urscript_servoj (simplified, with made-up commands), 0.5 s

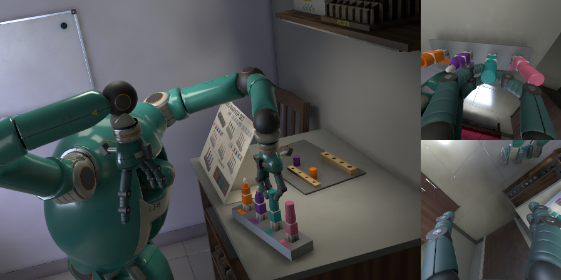R joints 30 125 19 119 135 -96 -47, 307 -314 346, 0 0 -100, 0 100 0, 126, tips 0 -75 146, 12 74 147, -12 74 147. L joints 113 48 -85 96 -78 85 34, 482 70 151, -3 4 -100, 80 -60 -4, 13, tips 0 14 143, 12 -18 146, -12 -14 145. Torso joints 441. Base. Camera 861 -1082 832, -40 84 -37, 92 37 -14
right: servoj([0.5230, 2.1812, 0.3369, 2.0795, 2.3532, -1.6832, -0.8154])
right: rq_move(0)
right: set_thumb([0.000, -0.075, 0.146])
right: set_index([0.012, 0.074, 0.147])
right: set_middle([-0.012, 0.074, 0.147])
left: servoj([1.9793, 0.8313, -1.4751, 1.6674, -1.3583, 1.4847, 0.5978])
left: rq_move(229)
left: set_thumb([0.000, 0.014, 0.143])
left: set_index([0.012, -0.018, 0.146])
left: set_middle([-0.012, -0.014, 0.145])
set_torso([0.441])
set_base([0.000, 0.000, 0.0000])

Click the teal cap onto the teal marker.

right: servoj([0.5200, 2.1815, 0.3359, 2.0805, 2.3525, -1.6810, -0.8163])
left: servoj([1.9835, 0.8319, -1.4712, 1.6649, -1.3549, 1.4880, 0.5966])
left: rq_move(254)
left: set_thumb([0.000, -0.023, 0.119])
left: set_index([0.012, 0.017, 0.128])
left: set_middle([-0.012, 0.017, 0.128])
set_base([0.000, 0.000, 0.0001])
